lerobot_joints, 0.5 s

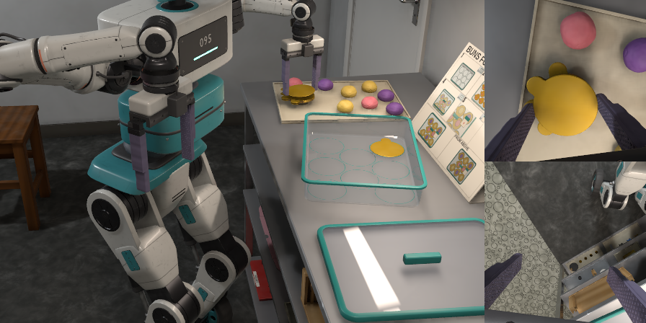R joints 2 110 20 116 -62 100 -148, 324 -391 271, 0 0 -100, 0 100 0, 128. L joints 100 135 -103 126 81 -89 -44, 140 536 53, 0 0 -100, 58 82 0, 93. Torso joints 335. Base. Camera 1018 -1239 901, -46 74 -49, 85 53 0
{"right_j1.pos": 2.2, "right_j2.pos": 109.6, "right_j3.pos": 19.6, "right_j4.pos": 116.3, "right_j5.pos": -62.5, "right_j6.pos": 99.6, "right_j7.pos": -148.2, "right_grip.pos": 100, "left_j1.pos": 99.6, "left_j2.pos": 135.5, "left_j3.pos": -103.0, "left_j4.pos": 126.0, "left_j5.pos": 81.0, "left_j6.pos": -89.0, "left_j7.pos": -43.8, "left_grip.pos": 73, "t1.pos": 334.8, "forward.pos": 0.0, "left.pos": 0.0, "turn_left.pos": 0.0}

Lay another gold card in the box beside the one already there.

{"right_j1.pos": 2.1, "right_j2.pos": 109.7, "right_j3.pos": 19.7, "right_j4.pos": 116.2, "right_j5.pos": -62.4, "right_j6.pos": 99.6, "right_j7.pos": -148.3, "right_grip.pos": 100, "left_j1.pos": 100.9, "left_j2.pos": 118.5, "left_j3.pos": -93.6, "left_j4.pos": 129.2, "left_j5.pos": 89.8, "left_j6.pos": -97.7, "left_j7.pos": -39.1, "left_grip.pos": 71, "t1.pos": 334.5, "forward.pos": -0.1, "left.pos": 0.0, "turn_left.pos": 0.0}
